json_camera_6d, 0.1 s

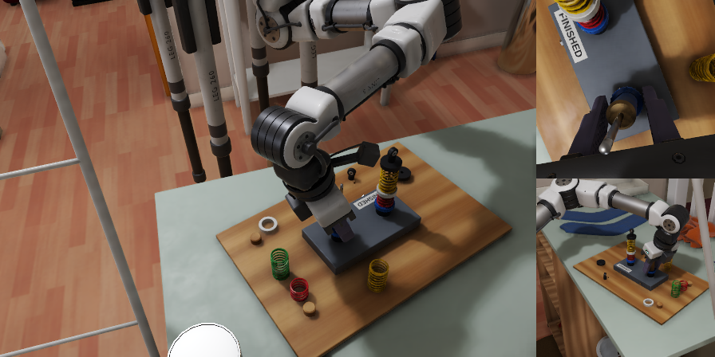R 112 71 711, 41 54 74, 37 64 -67, 36. Base. Camera 624, -8 -70 -71
{"arm": {"position": [0.112, 0.071, 0.711], "rotation": [0.836, -0.545, -0.066, 0.366, 0.643, -0.673], "gripper": 0.036}, "base": [0.000, 0.000, 0.000]}

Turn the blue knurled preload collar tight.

{"arm": {"position": [0.112, 0.070, 0.711], "rotation": [0.834, -0.549, -0.063, 0.370, 0.640, -0.674], "gripper": 0.025}, "base": [0.000, 0.000, 0.000]}
